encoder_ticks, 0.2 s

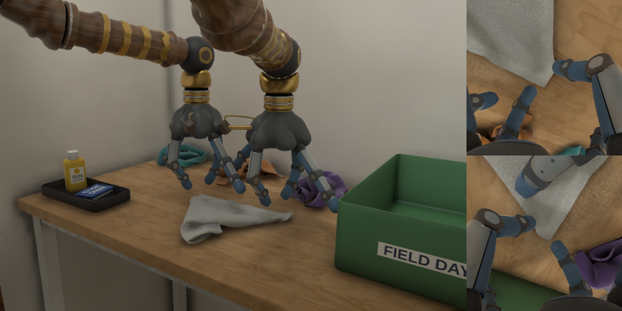R joints 20 2 -32 78 1 -80 30, 531 -155 56, 0 0 -100, 95 -31 0, 38, tips 0 -30 179, 145 0 158, 0 28 178, -146 0 157. L joints -54 7 34 74 -4 -80 4, 523 42 59, -1 0 -100, -96 28 1, 40, tips 0 29 179, 144 0 160, 0 -30 179, -144 0 159. Torso joints 722. Base. Camera -181 -481 339, 83 50 -25, 52 -86 0
2271,2072,1685,2936,2060,1143,2390,38,0,-30,179,145,0,158,0,28,178,-146,0,157,1433,2125,2440,2888,2005,1141,2094,40,0,29,179,144,0,160,0,-30,179,-144,0,159,722,0,0,2048

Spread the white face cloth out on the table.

2272,2074,1686,2927,2063,1154,2365,40,0,-29,178,145,0,157,0,30,179,-146,0,158,1440,2144,2442,2858,1994,1156,2099,40,0,29,179,146,0,157,0,-30,179,-146,0,157,722,0,0,2048
